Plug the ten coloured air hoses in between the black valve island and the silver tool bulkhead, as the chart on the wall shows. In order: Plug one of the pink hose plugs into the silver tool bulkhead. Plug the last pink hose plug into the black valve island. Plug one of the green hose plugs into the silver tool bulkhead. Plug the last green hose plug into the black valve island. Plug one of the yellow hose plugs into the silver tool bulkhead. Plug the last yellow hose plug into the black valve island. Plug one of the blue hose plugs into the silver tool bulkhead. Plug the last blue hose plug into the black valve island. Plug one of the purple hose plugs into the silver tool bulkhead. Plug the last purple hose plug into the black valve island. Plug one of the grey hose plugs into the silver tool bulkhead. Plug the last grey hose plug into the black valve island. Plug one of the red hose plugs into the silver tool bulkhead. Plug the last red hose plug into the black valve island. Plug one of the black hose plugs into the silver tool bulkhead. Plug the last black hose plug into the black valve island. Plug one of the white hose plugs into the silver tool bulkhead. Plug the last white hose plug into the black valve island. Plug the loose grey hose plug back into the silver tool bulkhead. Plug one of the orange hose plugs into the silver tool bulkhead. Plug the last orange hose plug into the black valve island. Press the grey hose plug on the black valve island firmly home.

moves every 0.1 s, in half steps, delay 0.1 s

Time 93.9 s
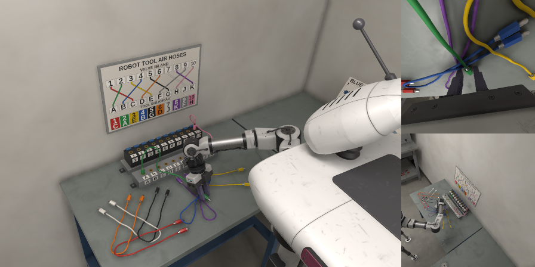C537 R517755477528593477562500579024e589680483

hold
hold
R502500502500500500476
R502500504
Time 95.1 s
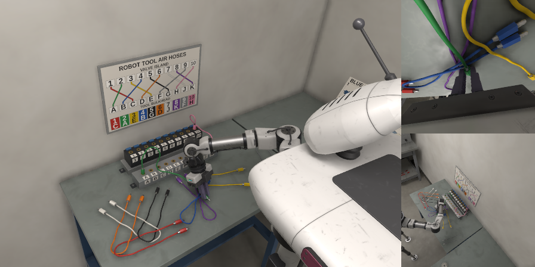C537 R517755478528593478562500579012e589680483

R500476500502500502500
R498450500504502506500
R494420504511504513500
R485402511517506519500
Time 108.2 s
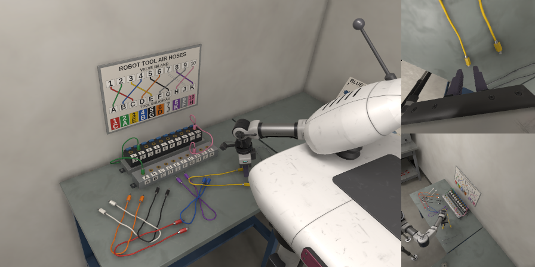C537 R560740499520598499504500600024e627659462

hold
hold
hold
R498502500
hold
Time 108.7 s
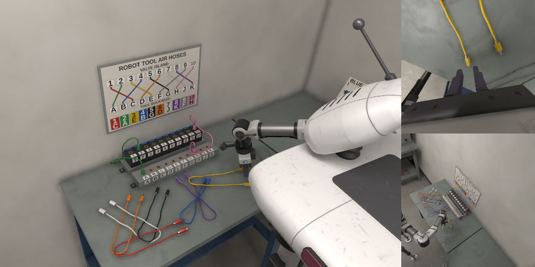C537 R560740499521598499504500600024e627659462

hold
hold
R504512500499500484500
R506524500498498468500
R508536500497496452500
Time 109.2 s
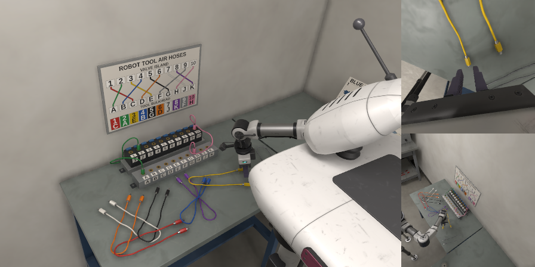C537 R560741499524597499504500600024e625659464

R510544499499498446500
R508546498499498452500
R504544498500498464500
R502536500501498478500
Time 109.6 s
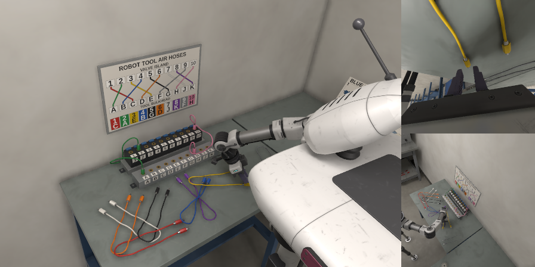C537 R561750499556583499502500600024e606660475

R502528500499498488500
R502516500500500496500
hold
hold
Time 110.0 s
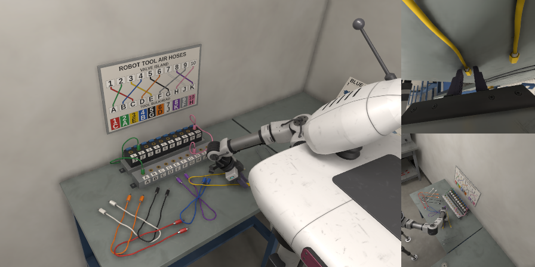C537 R562756499565576499501500600024e599665479

hold
R500500500500500500476
hold
R500500498
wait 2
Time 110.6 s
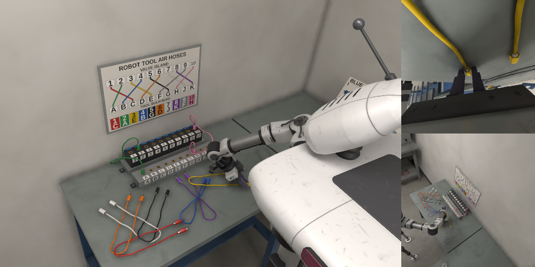C537 R562756499565576499501500600015e599665479

hold
hold
hold
hold
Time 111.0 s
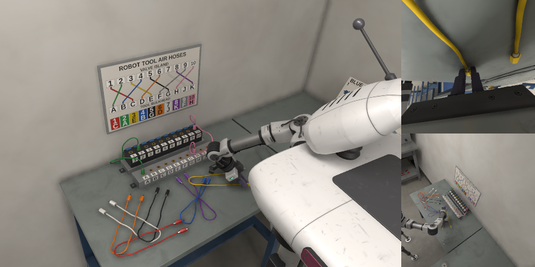C537 R562756499564576499501500600014e599665479

R500478500500502504500
R498452500500506508500
R490428503501514518500
R478416505502520528500
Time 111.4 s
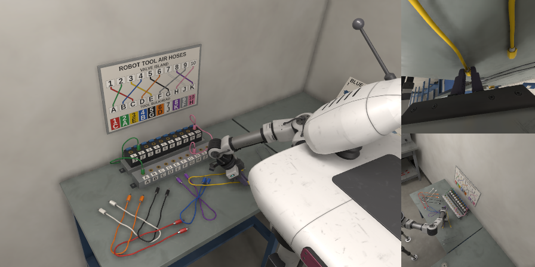C537 R562752499562578498503500600014e601662477

R451422511506526540500
R423436516509530550500
R403450522511532553500
R393456526515532553500
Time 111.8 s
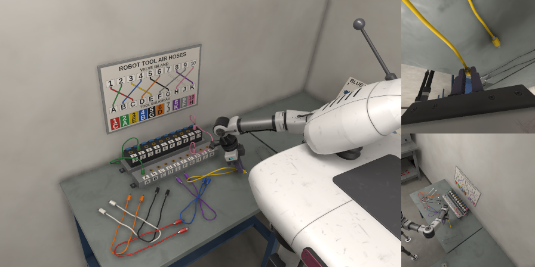C537 R552736501538592492521500598014e609655472

R385460527521532553500e516520499
R385460527523532553500e514520499
R385460527527530553500
R385460527529530552500
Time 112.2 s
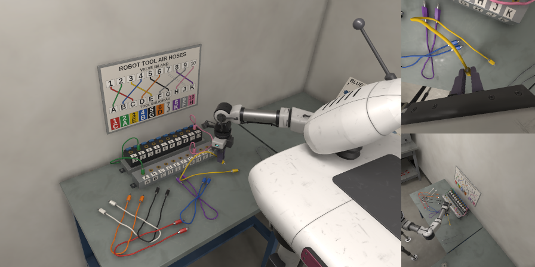C537 R529727506500600500543500590014e612658471

R383460525533530550500
R383462527535532546500
R385464529539532544500
R391474528538530542500e457502520
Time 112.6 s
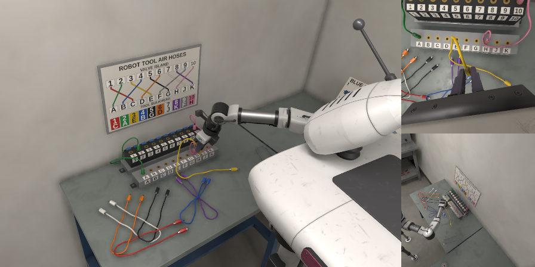C537 R505718511469592525563500578014e611658472

R406498533536528536500e452524529
R422526538532526528500
R446552533525518521500
R467568526517512513500
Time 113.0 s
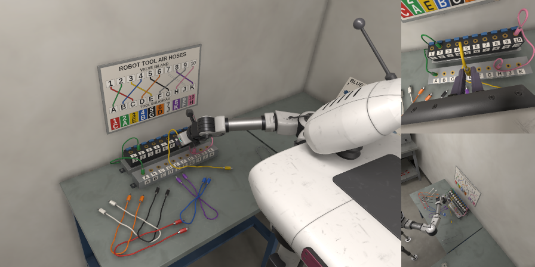C537 R485717518456572553578500563014e600662478

R485570517510506507500
R494564508
R498548502e494528504
R498534500502502500500
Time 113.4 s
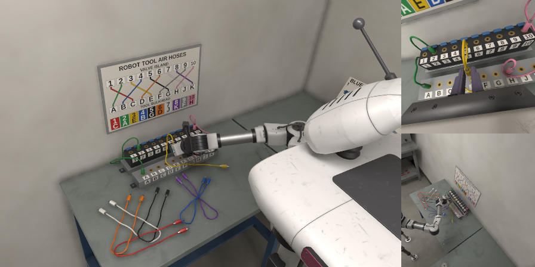C537 R481730522455565561581501559014e596675481

R500518500
R500508500500500500500
hold
hold
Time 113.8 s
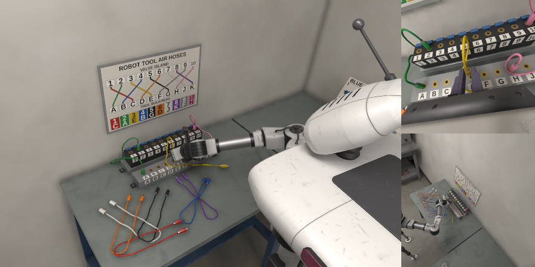C537 R480735522455564562581500558014e595677482

hold
hold
R502498500
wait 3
R500508500
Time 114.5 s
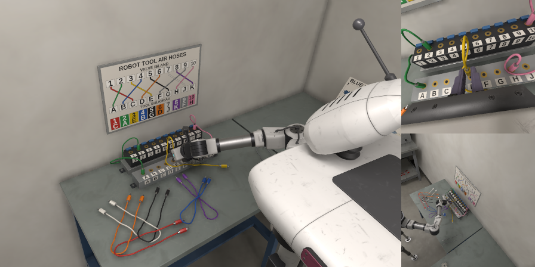C537 R481735522455564562581500558014e596677481

R500518498
R500522498
R500522500
R500524500
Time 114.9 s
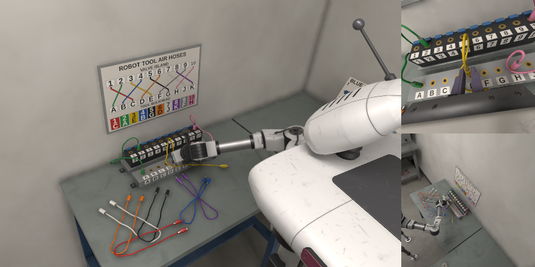C537 R481738522455564562581500558014e596679482

R500524500
R500516500
hold
hold
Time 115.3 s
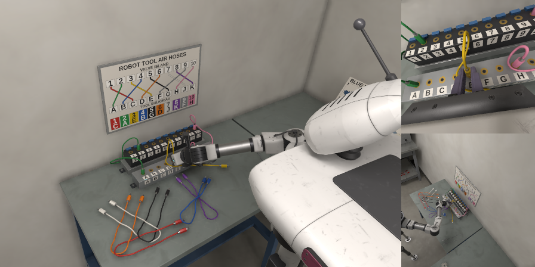C537 R481741522455564563581500558014e595682482

hold
R500518500
R500530500e494508502
R500536500
R498540500
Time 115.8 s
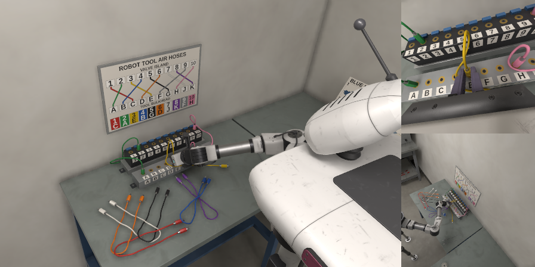C537 R481742522454563563581500558014e595683482

R500534500
hold
hold
R500514500
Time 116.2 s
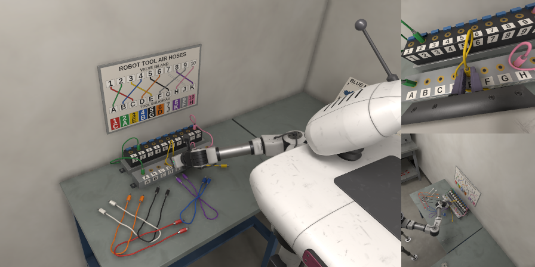C537 R481743522454561564581500559012e596685482

R498498500
R498494500
hold
hold
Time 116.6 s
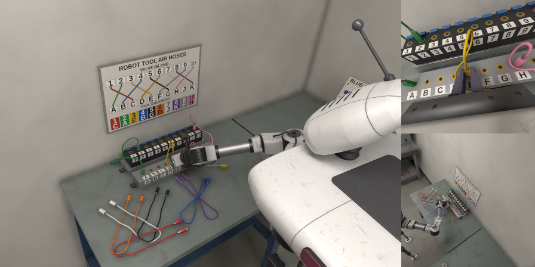C537 R481743522455564562581500558012e595683482

R500496500500500502512
R500498500
hold
hold
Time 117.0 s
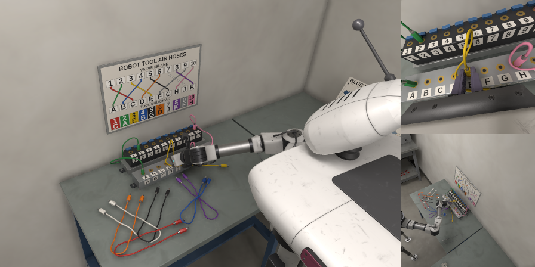C537 R481743522455565562581501558012e595683482

hold
hold
hold
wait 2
R511484487500498498500
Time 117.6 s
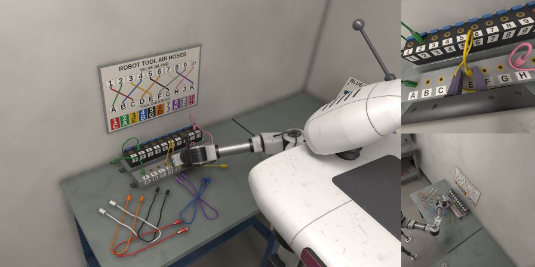C537 R481743522455564562581501558024e595683482

R525464475496496496500
R542440466489488491500e547420479
R556430465481478483500e556390467
R569440476475470475500e556382457
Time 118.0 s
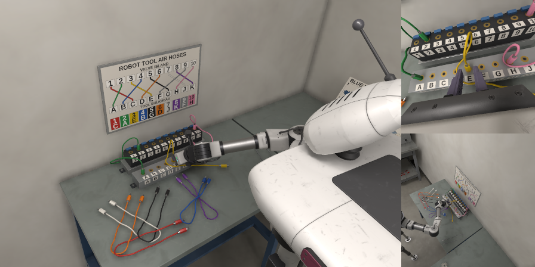C537 R486736518455568558579500561024e601675480

R574460490470464470500e546404457
R577484508468458466500e528450472
R579504520468454462500e514492491
R582518525472452458500e496514506
